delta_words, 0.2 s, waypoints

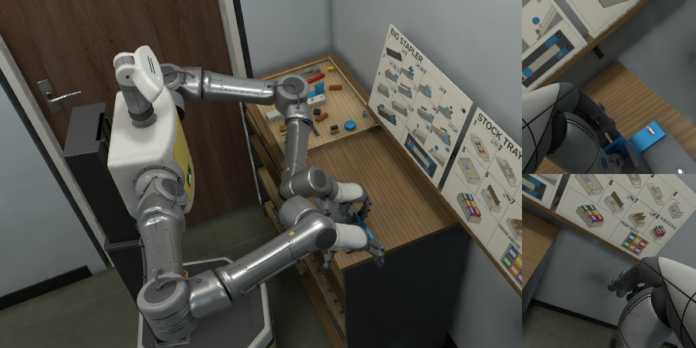R 66 1174 802, 0 100 0, 100 0 9, 104, tips 9 -10 133, 25 112 135, 7 113 135, -11 113 131. L 107 1362 1078, 8 100 3, -95 9 -30, 15, tips 16 -35 134, 26 -66 135, 7 -66 135, -11 -44 69. Base. Camera 1428, -10 72 68, 99 13 0

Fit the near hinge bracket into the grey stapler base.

R right 0 L left 1 up 20 away 4 tipaway 0 close 1t500500501i500500500m500500500r500501502 B500500500
